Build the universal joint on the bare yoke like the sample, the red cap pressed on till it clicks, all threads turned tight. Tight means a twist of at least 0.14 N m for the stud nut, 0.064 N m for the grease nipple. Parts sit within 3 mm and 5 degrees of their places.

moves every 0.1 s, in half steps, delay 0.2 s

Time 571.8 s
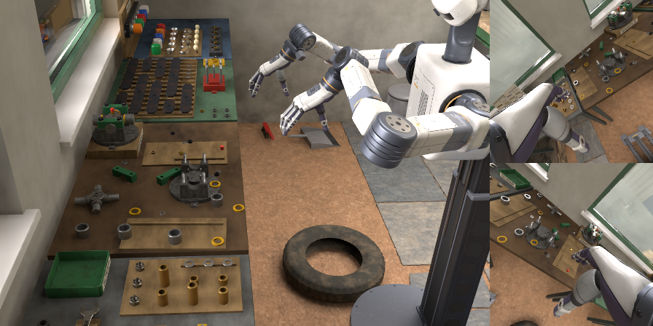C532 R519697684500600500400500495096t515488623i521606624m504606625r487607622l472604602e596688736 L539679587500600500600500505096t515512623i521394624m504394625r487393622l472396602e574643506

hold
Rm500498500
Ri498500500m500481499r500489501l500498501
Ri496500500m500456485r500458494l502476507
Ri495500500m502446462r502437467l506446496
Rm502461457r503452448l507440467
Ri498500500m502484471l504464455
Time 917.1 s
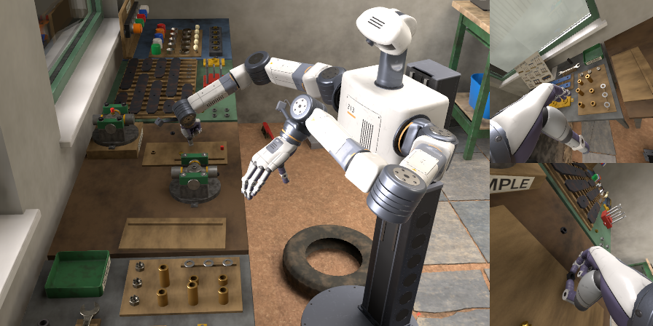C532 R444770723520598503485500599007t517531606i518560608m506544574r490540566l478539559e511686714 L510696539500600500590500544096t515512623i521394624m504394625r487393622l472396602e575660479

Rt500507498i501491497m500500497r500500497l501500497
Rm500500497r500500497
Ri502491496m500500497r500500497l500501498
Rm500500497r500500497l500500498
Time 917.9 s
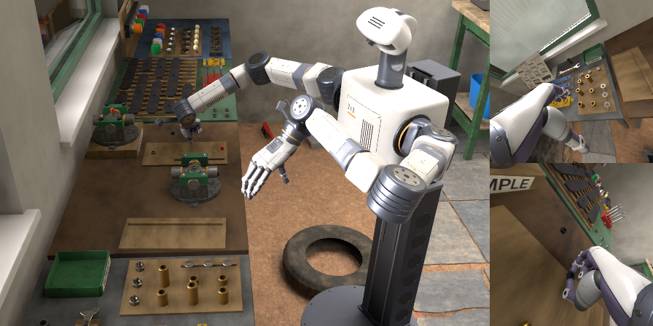C532 R444770723521598503485500599005t518532606i519560608m507544567r491540559l479539553e511686714 L511696539500600500590500544096t515512623i521394624m504394625r487393622l472396602e575660479

R501466486500488500500m500501498r499501499l500501499
R500464468500476500500
R500466454500466500500
R500472444500456500500r500502499l500501499
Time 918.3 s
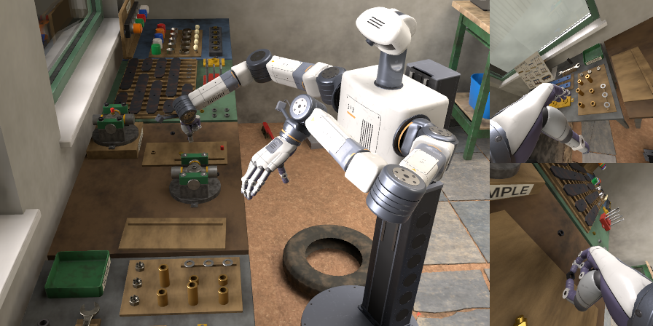C532 R444765722520598504481500598005t518532606i519560609m507544563r490541557l479541552e513684716 L510696539500600500590500544096t515512623i521394624m504394625r487393622l472396602e575660479

R499476438500452500500
R499478436498452500500
R501478436498452500500
R501478436500450500500
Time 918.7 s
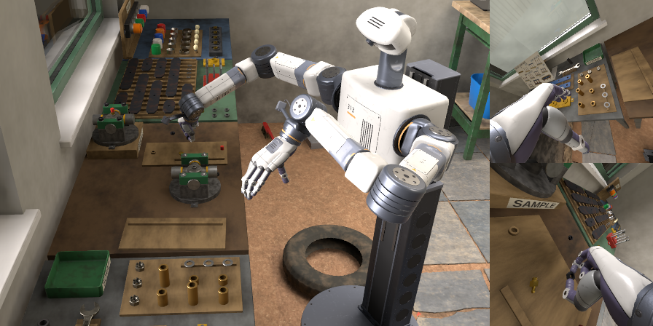C532 R444758711518598510452500588005t518532606i519560609m507545563r490543556l478542551e517681719 L510696539500600500590500544096t515512623i521394624m504394625r487393622l472396602e575660479

R501478438500450500500
R501478438500452500500
R501478434500450500500
R501476434498450500500
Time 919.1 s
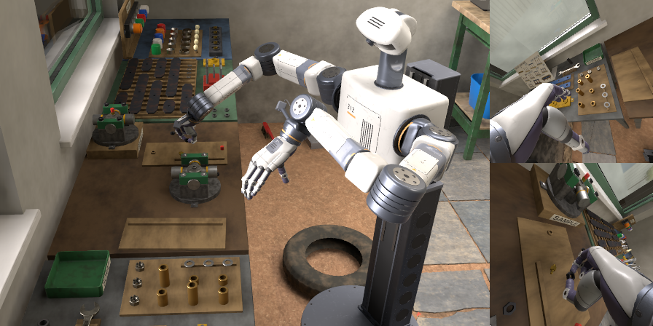C532 R444753698513598516424500565005t518532606i519560609m507545563r490543556l478542551e520679721 L510696539500600500590500544096t515512623i521394624m504394625r487393622l472396602e575660479

R501476436498450500500
R501478438500450500500
R501478440500452500500
R501478438498452500500
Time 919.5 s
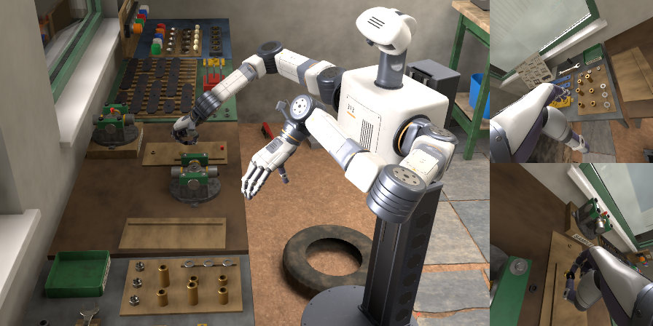C532 R444748684507598520406500533005t518532606i519560609m507545563r490543556l478542551e522678723 L510696539500600500590500544096t515512623i521394624m504394625r487393622l472396602e575660479

R501478438498452500500
R503478438500452500500
R502482442500456500500
R502492454498464500500
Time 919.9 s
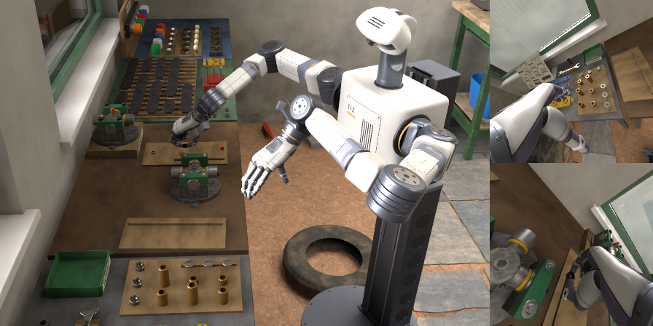C532 R444744671500598521400500498005t518532606i519560609m507545563r490543556l478542551e522678723 L510696539500600500590500544096t515512623i521394624m504394625r487393622l472396602e575660479

R500502470498476500500
R499510486498488500500
R500510496
R500506500
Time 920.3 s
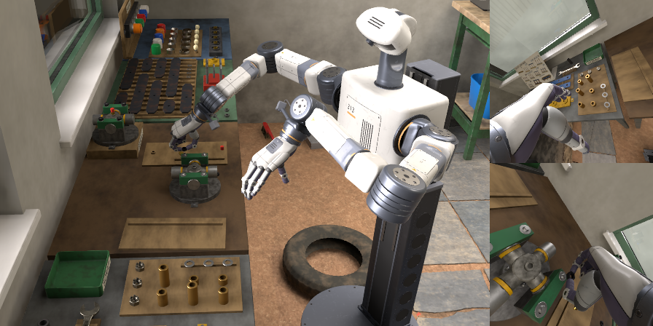C532 R444742660494598520404500471005t518532606i519560609m507545563r490543556l478542551e521678722 L510696539500600500590500544096t515512623i521394624m504394625r487393622l472396602e575660479

R500502502500500500500
hold
hold
hold
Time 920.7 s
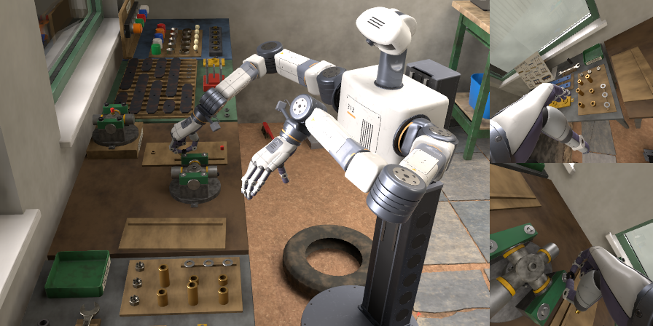C532 R444743660494598519405500469005t518532606i519560609m507545563r490543556l478542551e521678722 L510696539500600500590500544096t515512623i521394624m504394625r487393622l472396602e575660479

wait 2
R502502498500500502500
R502504498
R502506500
R500506500
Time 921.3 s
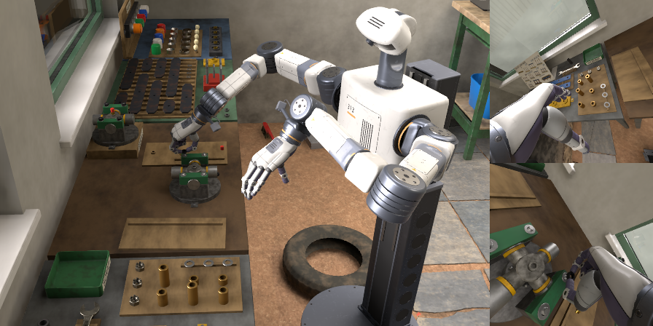C532 R444743660493598519405499469005t518532606i519560609m507545563r490543556l478542551e521678722 L510696539500600500590500544096t515512623i521394624m504394625r487393622l472396602e575660479

hold
hold
R500500500t501505497i501492495
Rt500503498i500494497
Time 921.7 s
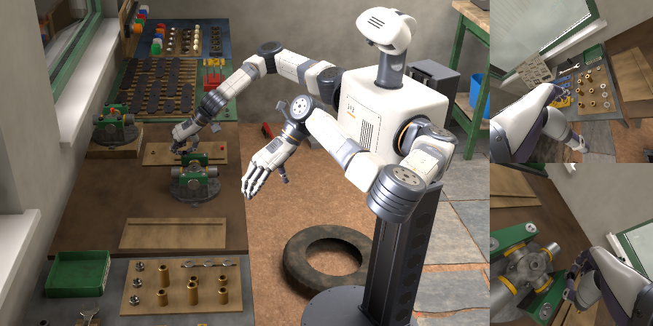C532 R444744660493598519405499469005t518532607i519560609m507545563r490543556l478542551e521678722 L510696539500600500590500544096t515512623i521394624m504394625r487393622l472396602e575660479

R500500500498502500500t500502498i500495497l500500501
R500500500498516500500m500500501r500500501l501499501
R500500500500530500500l501499502
R500500498502536500500m500499502r500499501e475502484
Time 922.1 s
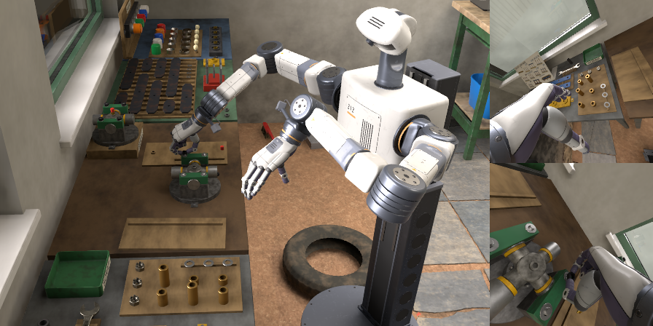C532 R444744660493598518404499471006t518532607i518560608m507545563r490543556l478542551e521678722 L510696539500600500590500544096t515512623i521394624m504394625r487393622l472396602e575660479

R500500498500538500500
R500498500500536500500t500502499
R500500500500536500500t500503498i501494497m500500499
R500500498500538500500t500504498i501493496m500501499r500501499l500500499
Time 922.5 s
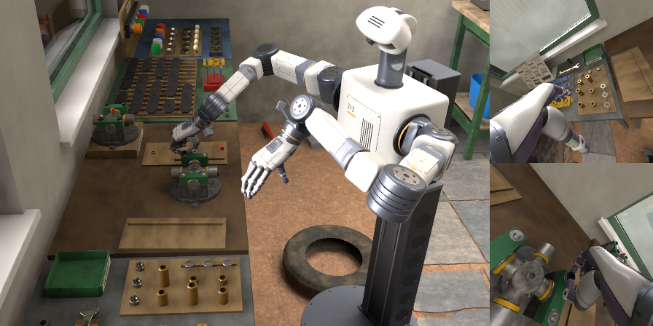C532 R444744660498598520400499497005t518532606i518560608m507544565r490542557l479541552e517679719 L510696539500600500590500544096t515512623i521394624m504394625r487393622l472396602e575660479

R500500498500538500500t500502499i501495498
R500500498500536500500i501494497e474500478
R502500498500536500500t500503498
R502498498502536498500t500504497i501493496m500500499
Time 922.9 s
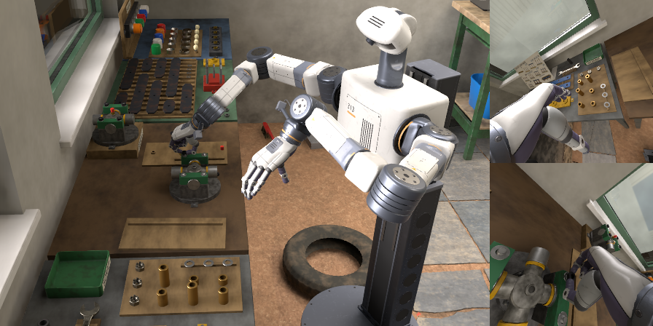C532 R445745660503598519403499525006t518532607i518560608m507545564r490543557l478541552e512681715 L510696539500600500590500544096t515512623i521394624m504394625r487393622l472396602e575660479

R500500498500536498500t500505497i501492496
R500500498500538500500t500506497i502491495l500501499
R502500498500538500500
R500500498500536500500
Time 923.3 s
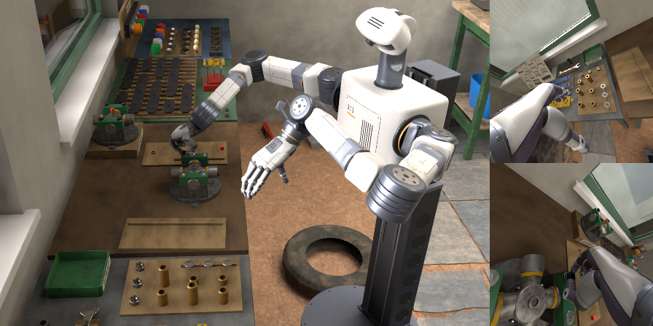C532 R445745660509598517413499550005t517532606i518560608m507545563r490543557l478541551e507682710 L510696539500600500590500544096t515512623i521394624m504394625r487393622l472396602e575660479

R500498498500534500500
R502496498500522498500r499500499
R500496498
R500494498500500500500
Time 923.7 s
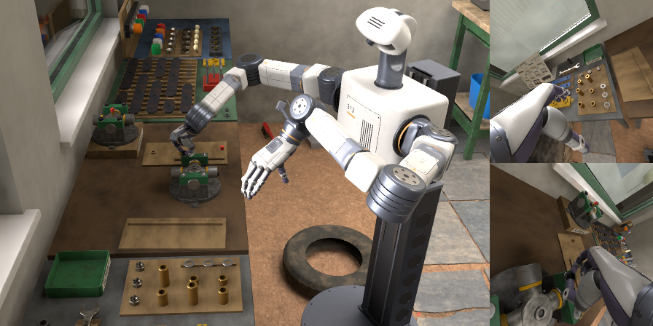C532 R445744660512598515429498570005t517532606i518560608m507545563r490543556l478542551e502683705 L510696539500600500590500544096t515512623i521394624m504394625r487393622l472396602e575660479

hold
hold
hold
R500498498491500507500t501503499i501495498
R502502500483500515500t500500499i500499500
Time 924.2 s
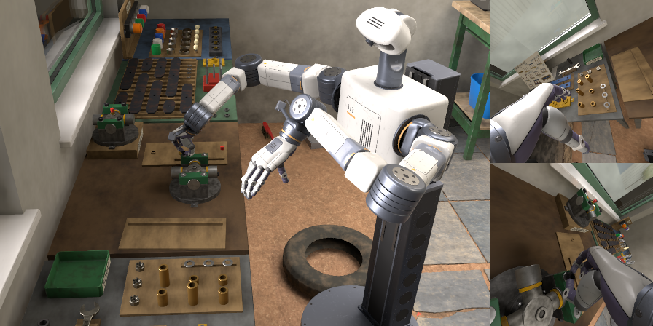C532 R445744660513598515430499571005t517532606i518560608m507545563r489543556l478542551e502684704 L510696540500600500590500544096t515512623i521394624m504394625r487393622l472396602e575660479

R502504500481500519500t500498500i500502500
R500506498483498517500t500498500i500502499
R497506482489496511500t500498500
R498504470496492504500t500500499i500501500
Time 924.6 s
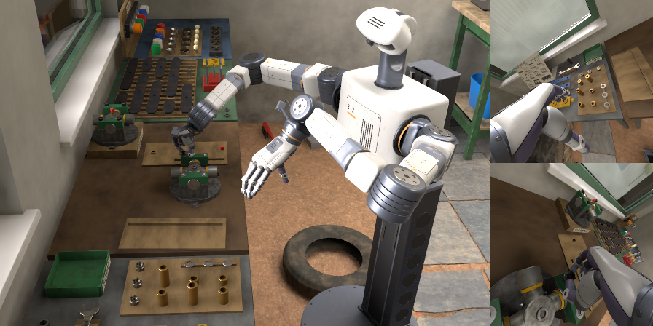C532 R445745659504600505430499571007t517531606i518561609m507545563r489543556l478542551e505683708 L511696539500600500590500544096t515512623i521394624m504394625r487393622l472396602e575660479

R518502495498488500500t500501500
R535500535500488500500
R516500553500490498500i499500500m500500501r500500501l500500501
R491500541500490498500i499495498
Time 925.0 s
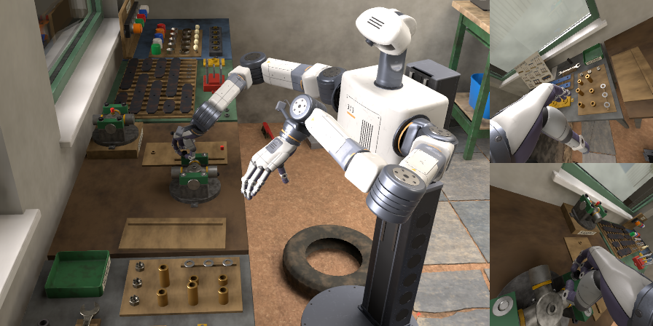C532 R445745656499600500426499567009t517530606i519564609m507545563r489543556l478542551e507683710 L510696539500600500590500544096t515512623i521394624m504394625r487393622l472396602e575660479

R462498497500490500500m500499503r500499502l501499502
R457502457500490500500m500499505r500500503l500499503e466506467
R482502446500488500500m500500506r500498505l500500503e474504474
R511498467500490502500t505503498m500500505l500500503e494496496
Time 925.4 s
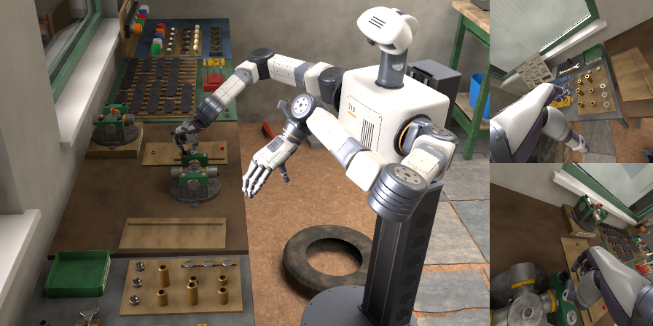C532 R445745663500600500421500561009t516530607i518563608m507545565r490542557l478542552e511682714 L511695540500600500590500544096t515512623i521394624m504394625r487393622l472396602e575660479

R539502511500490500500r500498503
R540498547500490500500m500500502r500499503l501498503
R512500553500490500500m500500502l501498503
R481502533500490500500
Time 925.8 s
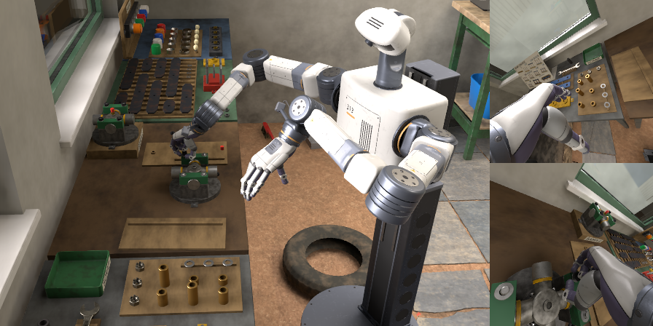C532 R445745656500600500416500554008t518531606i518564608m507544571r490540562l478541555e510682713 L510696539500600500590500544096t515512623i521394624m504394625r487393622l472396602e575660479

R459498487500490500500m500500502r500501501
R462500449500488500500r500501501l501500501
R492500445500488500500t502500500
R515498461500488502500t508502499
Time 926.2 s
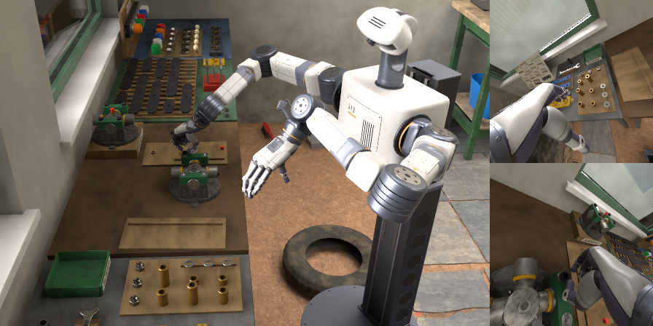C532 R444745663500600500412500548008t515531606i518563608m507544573r490540565l478539558e514681717 L511696540500600500590500544096t515512623i521394624m504394625r487393622l472396602e575660479

R531504512500490500500
R530500552500490500500t501501500r500500501
R504498554500490500500t499500500
R478500528500490500500t499500500
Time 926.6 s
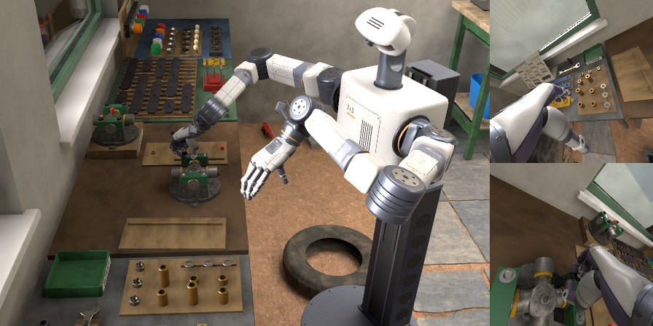C532 R446746656500600500408499540008t518531606i518563608m507544574r490541565l479539559e513681716 L510696539500600500590500545096t515512623i521394624m504394625r487393622l472396602e575660479

R461500481500490500500
R470502444500490500500
R502500446500488500500
R522498470498488502500t508504498
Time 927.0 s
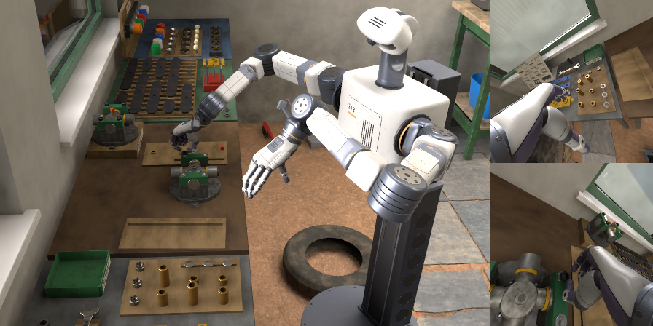C532 R443745663500600501406500533009t515529607i518563608m507544574r490540566l479539559e517680719 L511696540500600500590500544096t515512623i521394624m504394625r487393622l472396602e575660479

R531502520500490500500t503502499
R522500556500490500500t500501500
R494500552500490498500t499500500
R472500524500490498500
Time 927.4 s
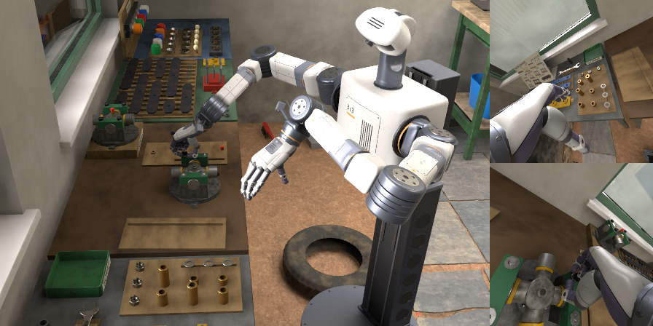C532 R446745657499600500403499525008t518531606i518564608m507544574r490540566l479539559e517680719 L510696539500600500590500545096t515512623i521394624m504394625r487393622l472396602e575660479

R466498475500490500500
R481500440500490500500
R510500445498488502500
R531500466498488502500
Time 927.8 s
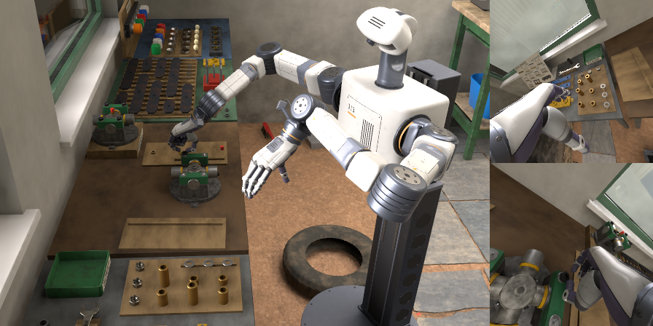C532 R443745662500600501402500518009t515530607i518563608m507544574r490540566l479539559e519679721 L511696540500600500590500544096t515512623i521394624m504394625r487393622l472396602e575660479

R527502520502490500500t505502499
R512500555500490500500t501501500
R484500551500490500500
R468502524500490498500t499500500
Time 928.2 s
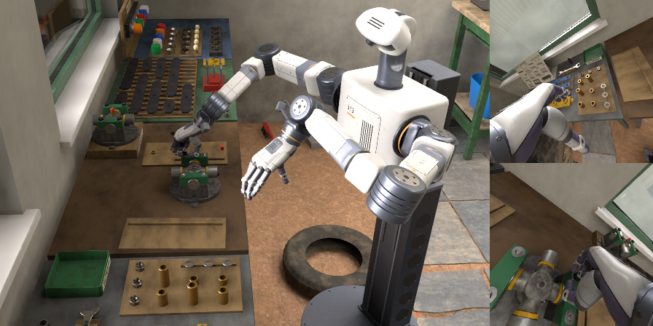C532 R446745657499600500400499509008t518531606i518563608m507544574r490540566l479539559e520679721 L510696539500600500590500545096t515512623i521394624m504394625r487393622l472396602e575660479

R472500472500490500500
R491500439500490500500
R518500447500488500500
R532496474498488502500t508504499
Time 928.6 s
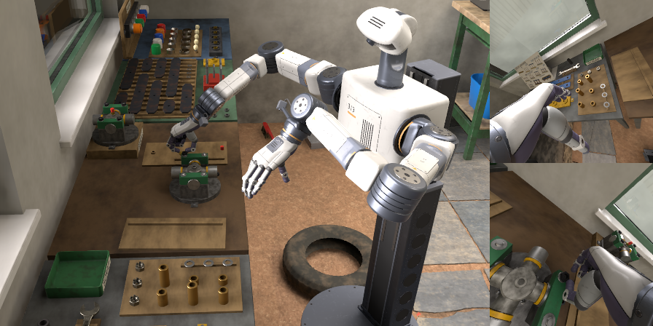C532 R442746662500600500400500502009t515530607i518563608m507544574r490540566l479539559e521679722 L511696540500600500590500544096t515512623i521394624m504394625r487393622l472396602e575660479

R524502528500490500500t504502499
R504500558500490500500t501500500
R478500548500490498500
R465502515500490498500t499500500i500496498
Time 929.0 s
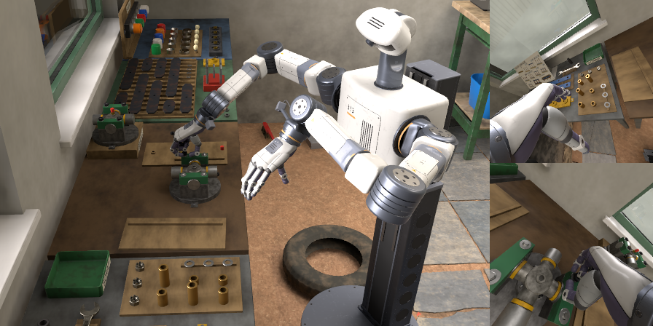C532 R446745657499600500400499492008t518531607i518565608m507544574r490540566l479539559e523678723 L510696539500600500590500545096t515512623i521394624m504394625r487393622l472396602e575660479

R476500468500490500500
R499500440500490500500
R523500456500488502500
R534500481498488502500t508504498
